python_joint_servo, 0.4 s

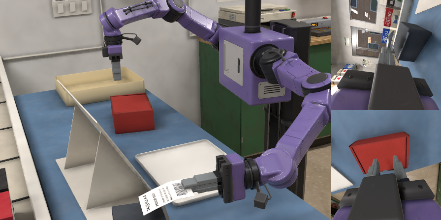R joints 128 1 49 56 -5 -103 73, 585 -36 1065, 0 0 -100, -5 -100 0, 36. L joints 64 92 96 57 -165 47 -34, 535 750 1011, 100 -3 -5, -5 1 -100, 0. Torso joints 698. Base. Camera 749 1532 1481, -20 -92 -34, -97 23 -5
right.servo_j([2.234, 0.017, 0.854, 0.977, -0.082, -1.805, 1.279])
right.gripper.move(0.036)
left.servo_j([1.117, 1.613, 1.675, 0.993, -2.881, 0.820, -0.597])
left.gripper.move(0.000)
torso.move(0.698)
base.move(0.000, 0.000, 0.000)

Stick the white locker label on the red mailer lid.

right.servo_j([2.232, 0.016, 0.854, 0.978, -0.084, -1.802, 1.278])
left.servo_j([0.871, 1.650, 1.919, 1.024, -2.880, 0.821, -0.577])
torso.move(0.699)
